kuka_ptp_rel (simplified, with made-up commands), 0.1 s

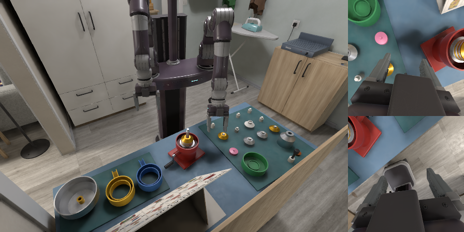R joints 12 -13 37 127 0 20 -1, 310 -244 210, 14 -3 -99, -21 -98 0, 94. L joints -16 26 30 104 -3 -5 3, 481 63 125, 40 -12 -91, -28 -96 0, 70. Torso joints 705. Base. Camera 1025 -316 740, -74 21 -64, 29 96 -1

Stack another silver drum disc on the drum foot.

R: PTP_REL {A1 0.01, A2 -0.01, A3 -0.05, A4 0.00, A5 0.01, A6 0.06, A7 -0.02}
L: PTP_REL {A1 2.95, A2 0.97, A3 -0.01, A4 -0.63, A5 0.96, A6 -0.30, A7 -1.08}
